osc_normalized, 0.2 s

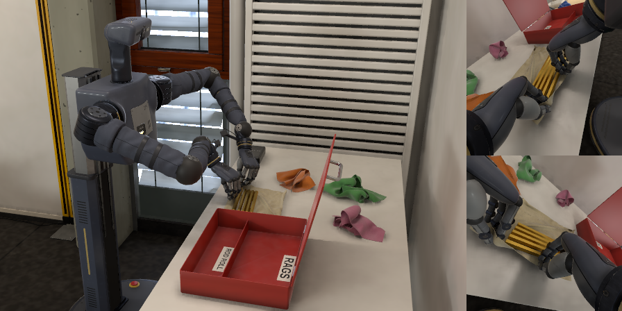R 409 134 828, 5 0 -100, 100 -6 5, 0, tips 15 41 123, 21 52 125, 4 54 125, -12 52 122, -28 54 110. L 404 249 826, -20 -28 -94, -77 63 -2, 0, tips 15 -41 125, 21 -52 126, 4 -49 125, -13 -47 121, -27 -49 109. Base. Camera 1031 -1624 1747, -31 87 -38, 94 33 0

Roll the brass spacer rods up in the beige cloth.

[0.000, 0.000, 0.000, 0.000, 0.000, 0.000, 0.96, 0.000, 0.000, 0.000, -0.008, -0.002, 0.001, 0.000, 0.000, 0.000, 0.000, -0.007, 0.001, 0.000, 0.000, 0.000, -0.009, 0.002, -0.004, 0.000, 0.000, 0.000, 1.00, 0.000, 0.000, 0.000, 0.000, 0.000, 0.000, 0.000, 0.000, 0.000, 0.000, 0.000, 0.000, 0.000, 0.000, 0.000, 0.000, 0.000, 0.000]
